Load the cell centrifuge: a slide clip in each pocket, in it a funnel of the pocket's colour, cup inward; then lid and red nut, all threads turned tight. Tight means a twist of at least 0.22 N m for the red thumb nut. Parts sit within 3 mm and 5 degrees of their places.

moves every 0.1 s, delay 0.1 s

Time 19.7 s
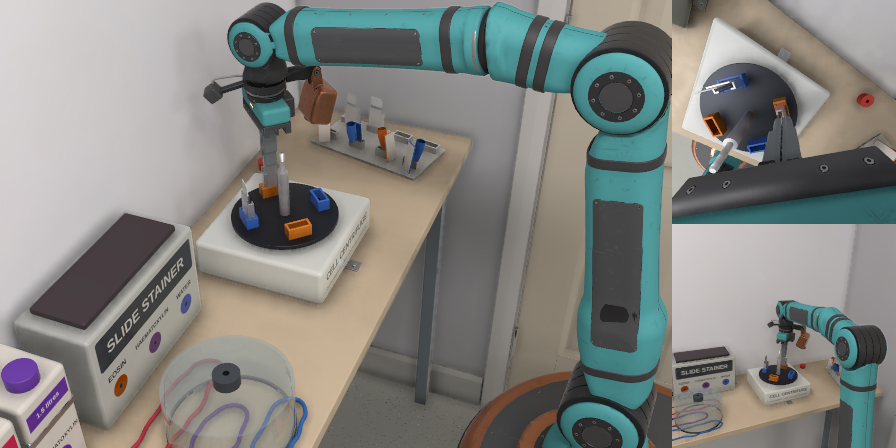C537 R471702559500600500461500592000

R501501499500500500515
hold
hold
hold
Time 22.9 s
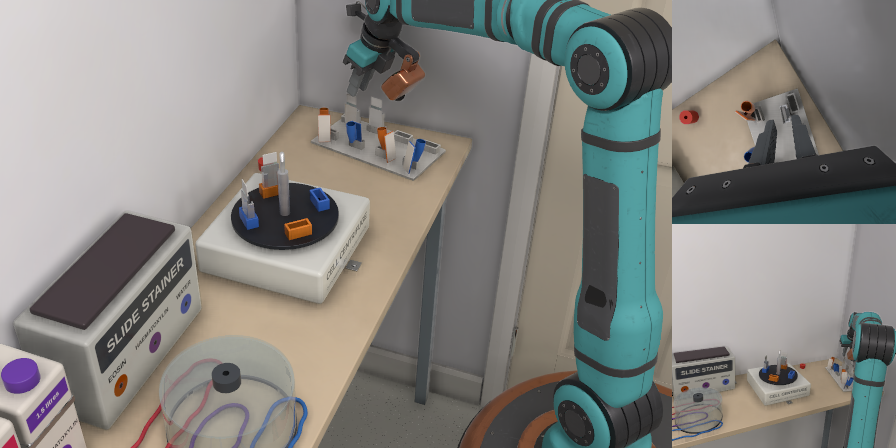C537 R509712644473593523565500576022

R501498499
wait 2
R499501499
R498505499500499500500
R496511500500498500500
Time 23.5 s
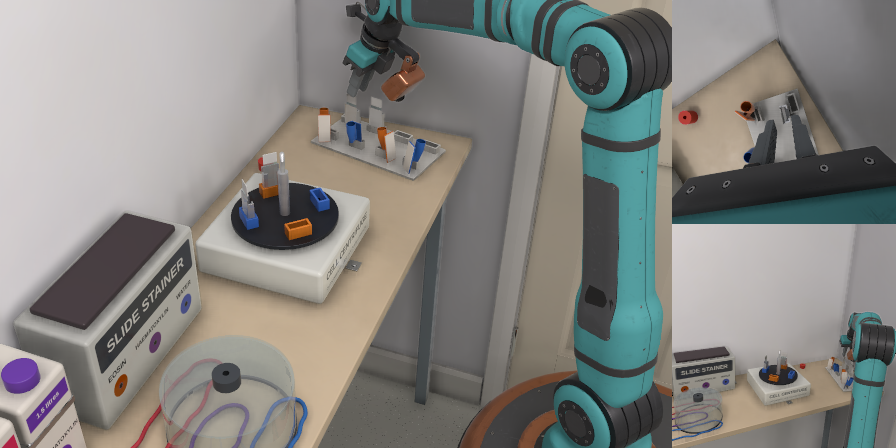C537 R509713644473593524565500576022

R495515502
R496515502
R497512502
hold
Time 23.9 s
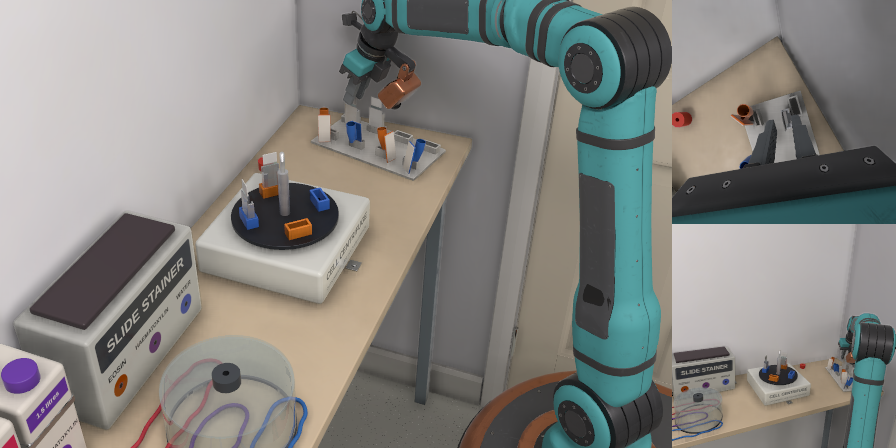C537 R507719645472593523564500577022

R500501500500500500478
hold
hold
hold
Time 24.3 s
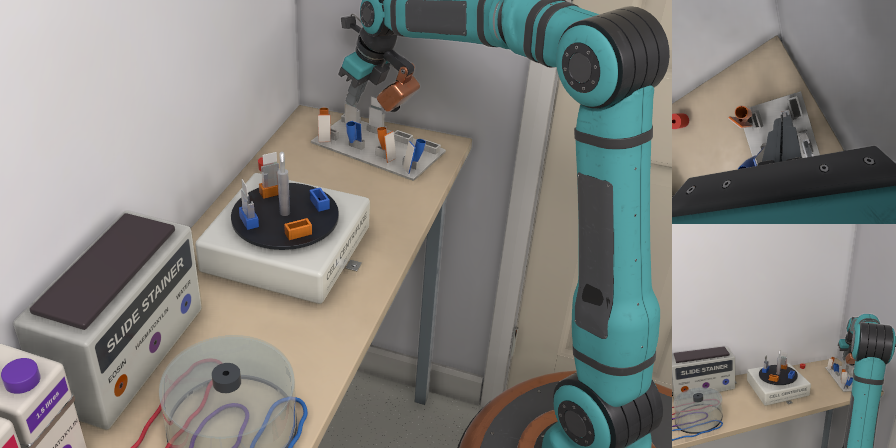C537 R507719645472593523564500577000

hold
R501492498
R501484498
R500469498501499500500
R500458496501497500500
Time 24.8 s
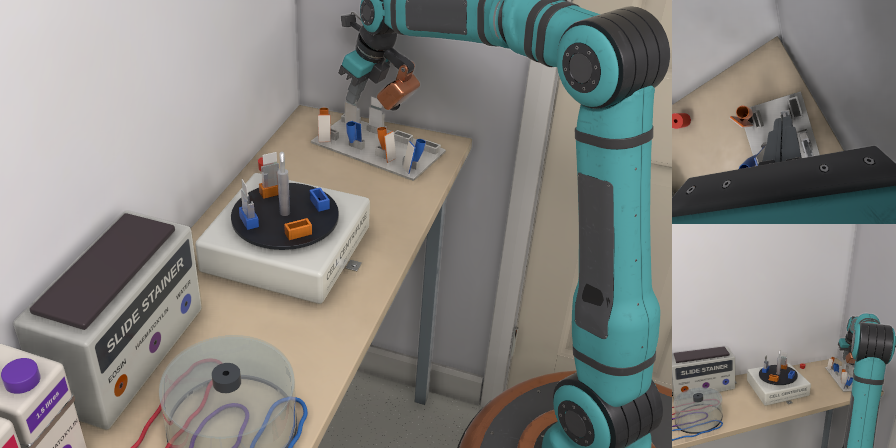C537 R507716645472593523564500577000

R498452487500490500500
R496455475500482500500
R492465460500469500500
R489476448500460500500
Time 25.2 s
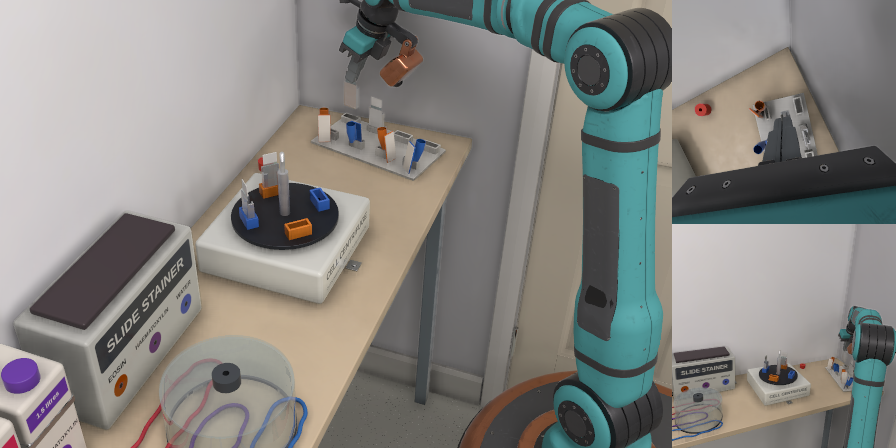C537 R506703641471593520555499583000

R488484440500453501500
R488487437500450501500
R488488435500449501500
R489488435499449500500
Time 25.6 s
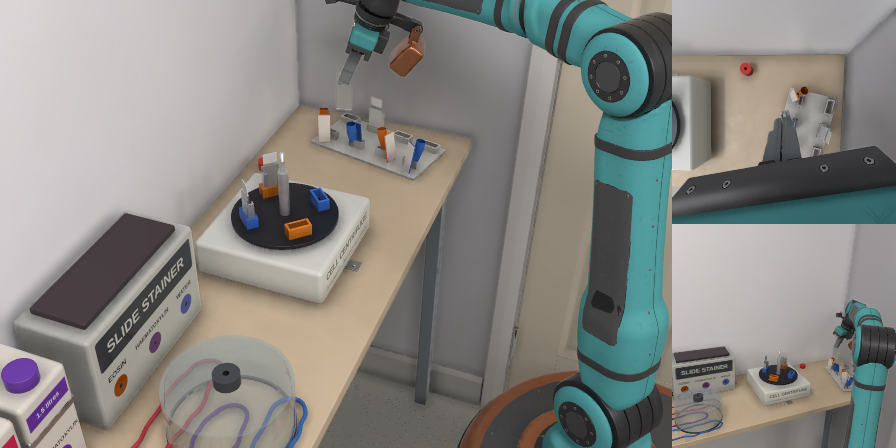C537 R502696619464593500498499600000

R490488435499449500500
R490488435499449500500
R491488435500449500500
R492488435500449500500
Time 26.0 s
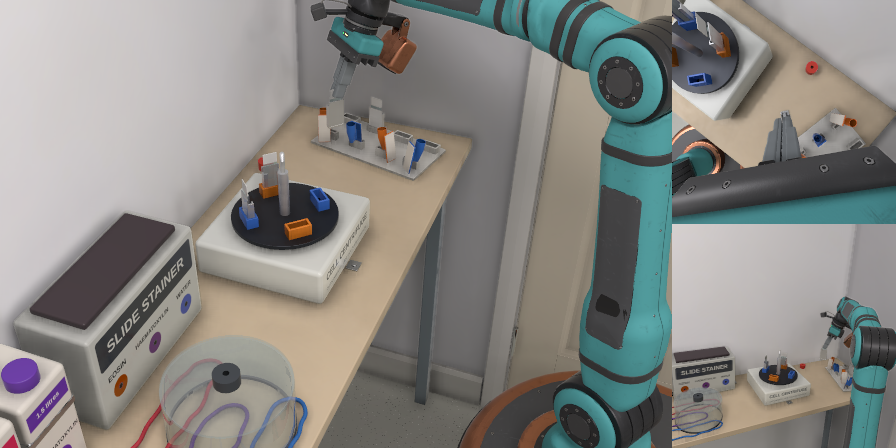C537 R499692600469593481447499585000

R493487436500449500500
R493488437499449500500
R493488438499449500500
R493489440499450500500
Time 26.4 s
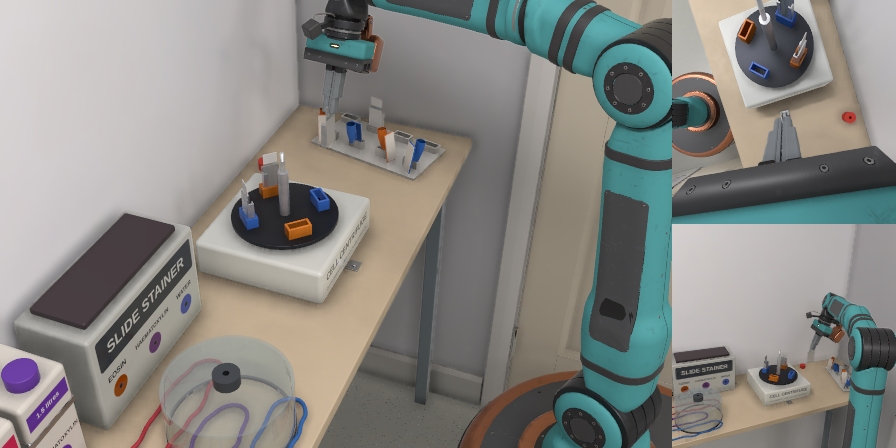C537 R496688577486594468408499538000

R494490444500453500500
R495494450500458499500
R496506461500467500500
R497518473499477500500
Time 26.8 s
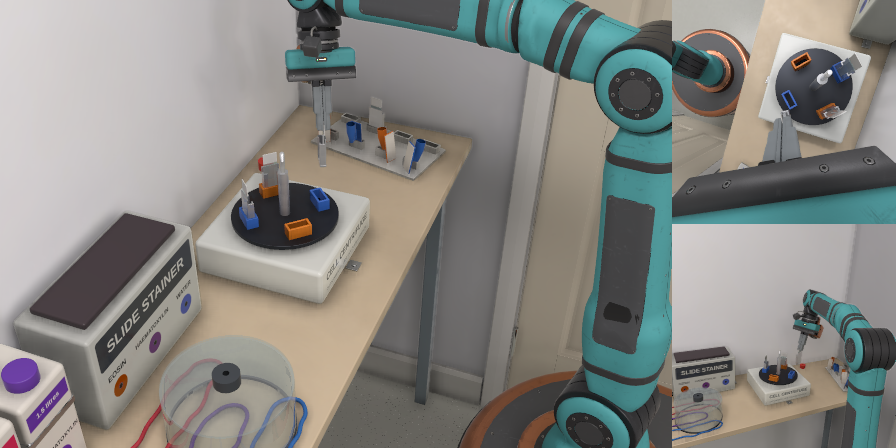C537 R494685558506594465402500481000

R499523485499487500500
R500520493
R500511497
hold
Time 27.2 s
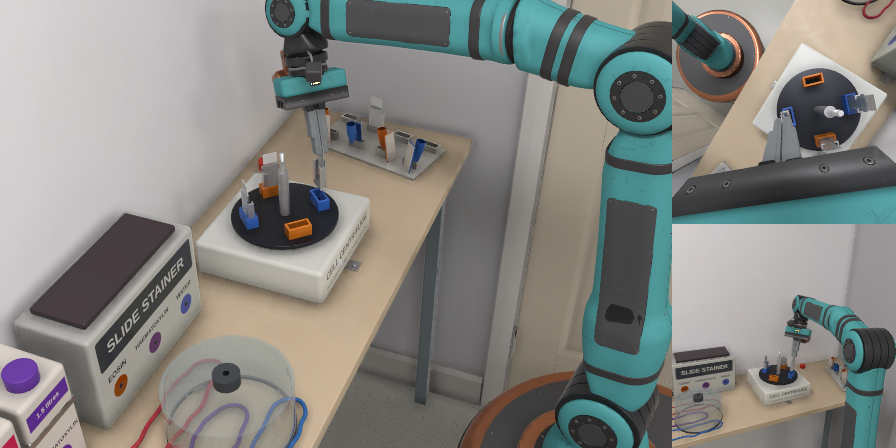C537 R493693551514593467408500460000

R501500499
hold
hold
R501503500
R500508500
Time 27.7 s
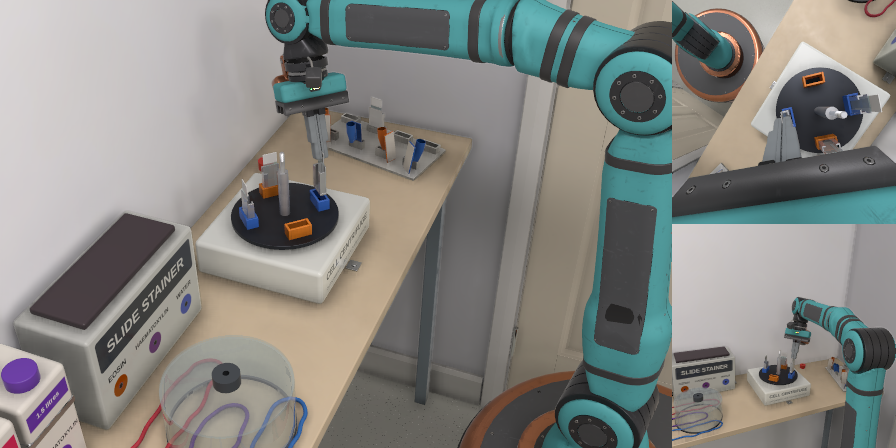C537 R493693551514593467408500460000

R500514500
R500516499
R501515499
R501513499
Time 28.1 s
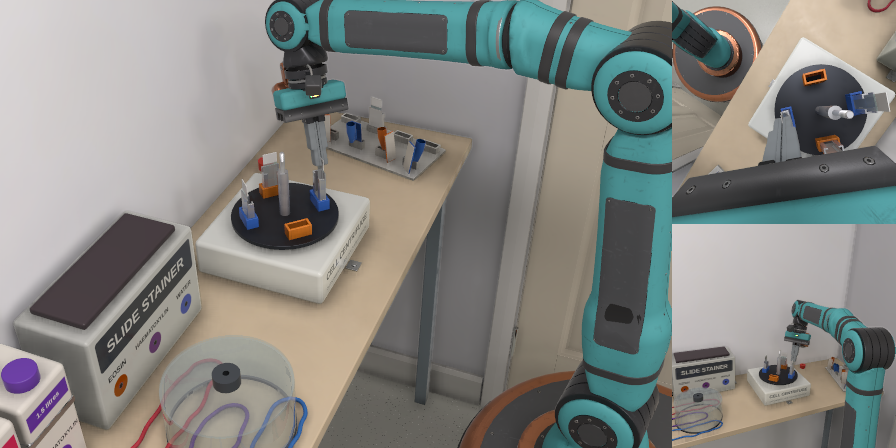C537 R493699551514593467408500460000

R501508499
hold
hold
R501502499500500500515
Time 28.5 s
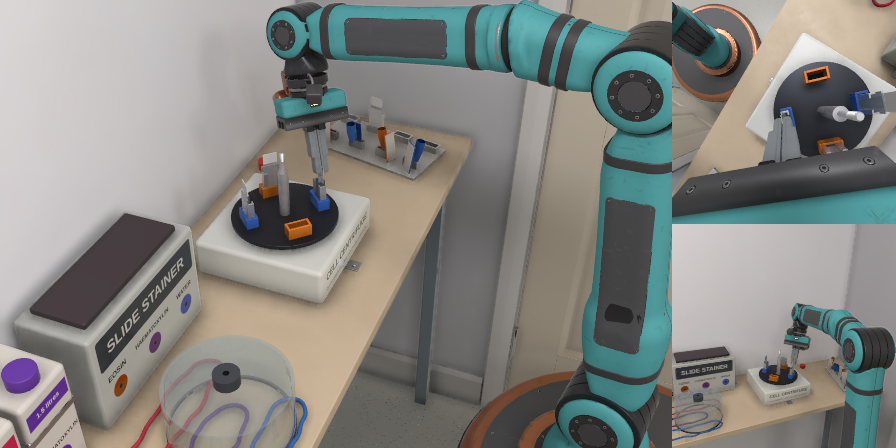C537 R493701551514593467408499460000

hold
R501501499
hold
R501498500
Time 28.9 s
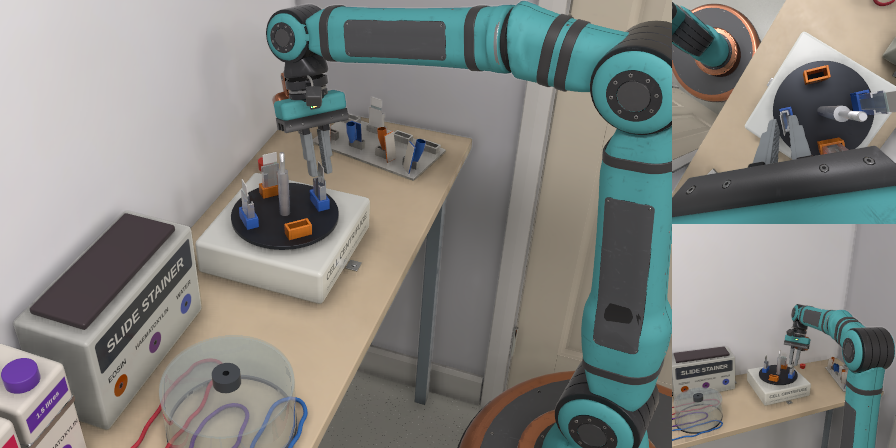C537 R493702551514593467408499460015

R500493501
R499486503
R498475506
R499468509501499500500
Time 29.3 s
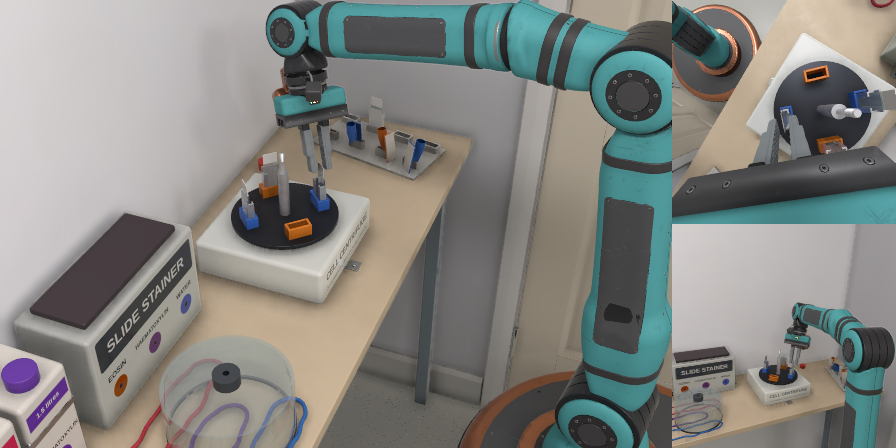C537 R492699552514593467408500461015

R504471515503498501500
R509481524506496503507
R516493537510493505500
R520503549513491506500
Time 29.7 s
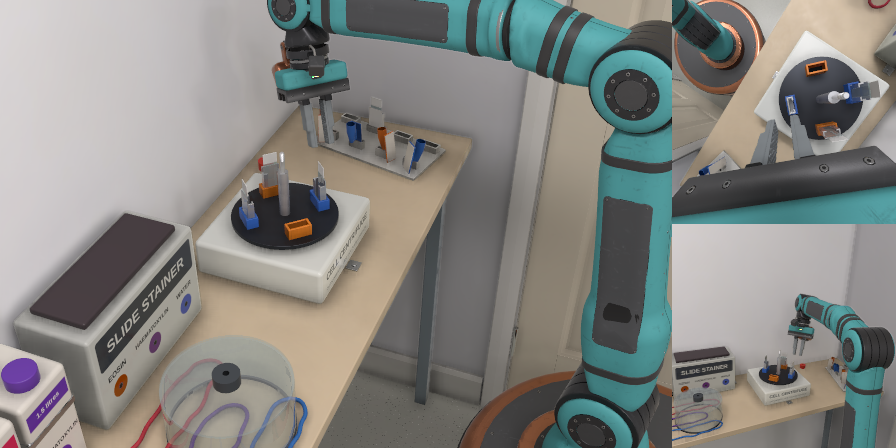C537 R494690558513595471409499458022

R523508557515489507500
R525510562516488508500
R525510563516488510500
R526509563516488510500
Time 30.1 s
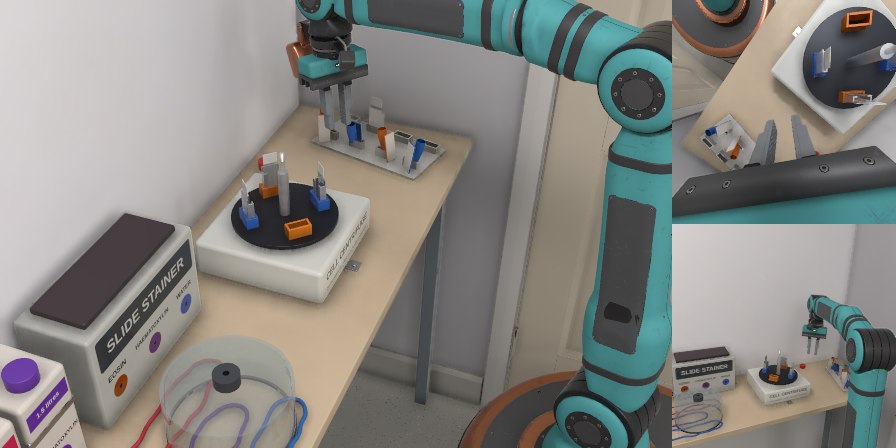C537 R502694581505599491417499445022

R525509563516488511500
R525509563516488511500
R524509563515488512500
R524509563515488512500
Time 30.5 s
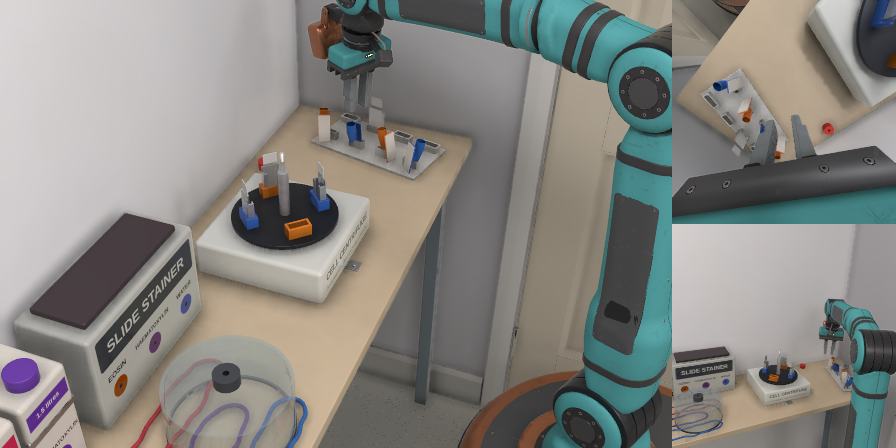C537 R510697604491599508426499433022

R524508563514488513500
R524508562514489513500
R523510560513489514500
R521512556512490513500
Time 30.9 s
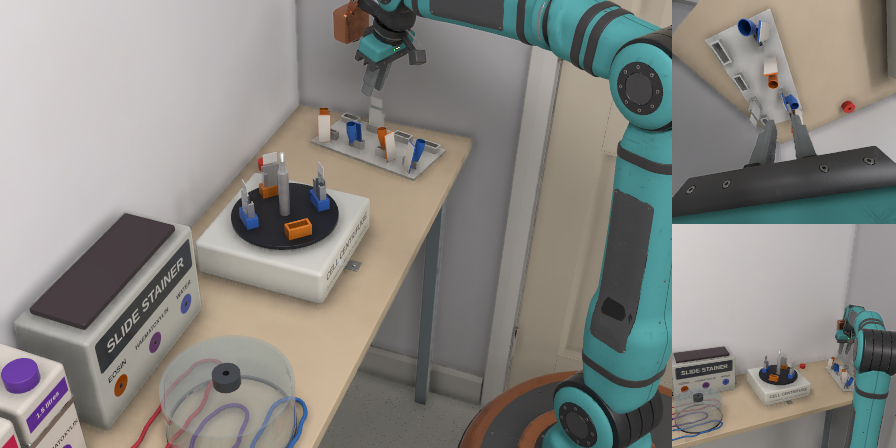C537 R518701626474594521436499423022

R517520544510492511500
R513527531507494507500
R507528516504497504500
R504522507
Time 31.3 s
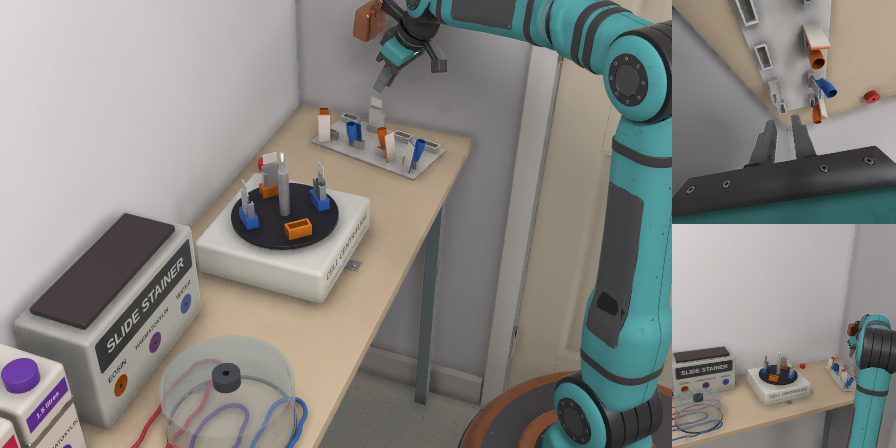C537 R522709639462589526443500418022

R501512501501500501500
hold
hold
hold
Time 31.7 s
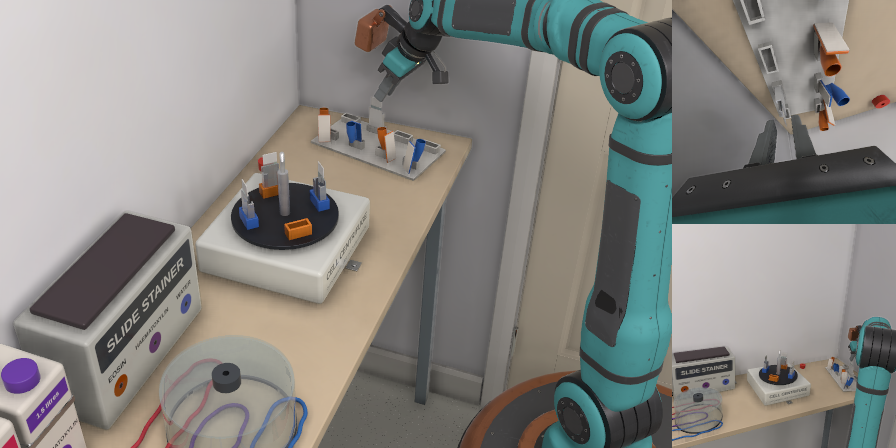C537 R523713639461588527443500418022

R500501500
R498505501
R495511503
R494515504
R494514504
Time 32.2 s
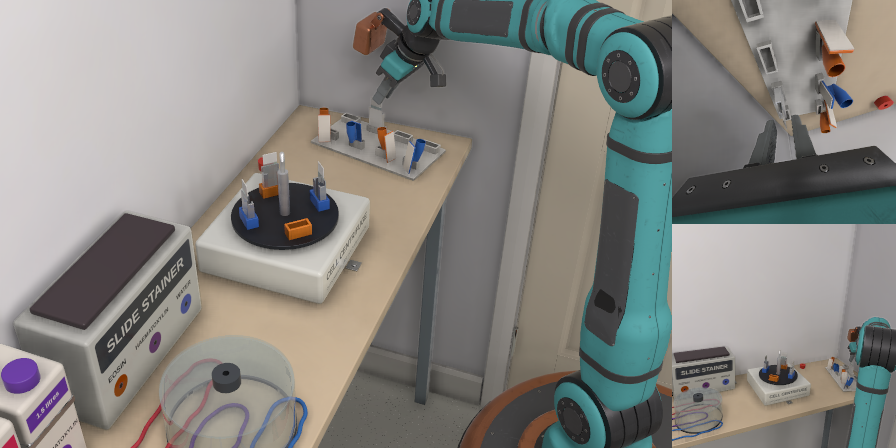C537 R521715640461588527443500418022

R496510503
R498505501
hold
hold
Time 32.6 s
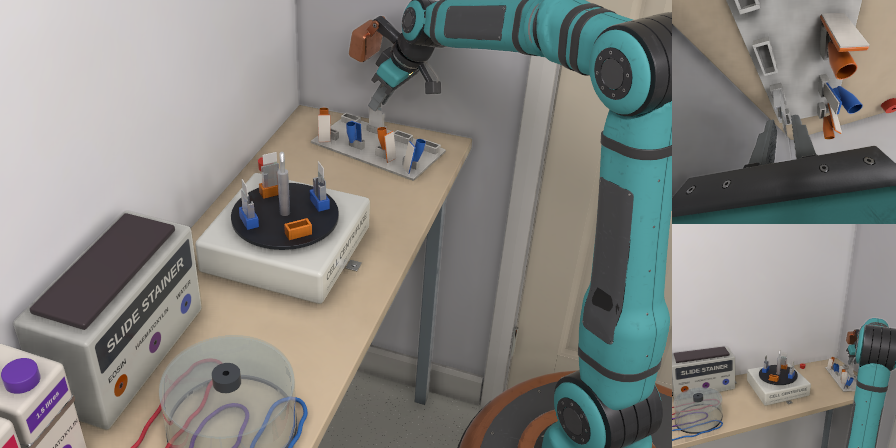C537 R520719641461588527443500418022

R501498499500500501478
hold
hold
hold
